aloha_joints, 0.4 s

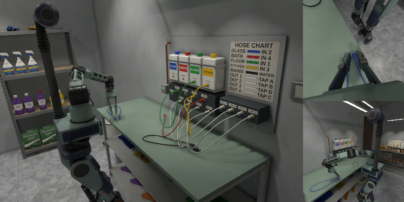R joints -81 75 -55 68 38 86 135, 360 370 75, -14 -48 -87, -97 26 1, 23. Torso joints 399. Base. Camera -203 -1215 700, 48 82 -32, 85 -53 -6
[-1.406, 1.307, -0.951, 1.181, 0.655, 1.504, 2.359, 0.16, 0.399, 0.000, 0.000, 0.000]

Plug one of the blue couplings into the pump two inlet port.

[-1.402, 1.350, -0.924, 1.177, 0.663, 1.446, 2.343, 0.16, 0.399, 0.000, 0.000, 0.000]
